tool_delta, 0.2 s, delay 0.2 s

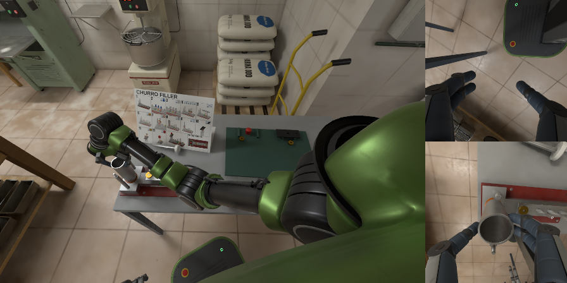R -389 648 351, 6 100 1, 99 -6 15, 47, tips 0 -34 144, 12 30 146, -12 30 146. L -240 839 -80, -11 96 25, 38 27 -88, 70, tips 0 44 145, 12 -43 147, -12 -43 147. Base. Head -28 54. Camera 1656, 0 81 58, 100 0 0

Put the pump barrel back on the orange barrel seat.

R500500514500500500485t500530491i500473491m500473492 L500500500500500500501t500500500i500500500m500500500
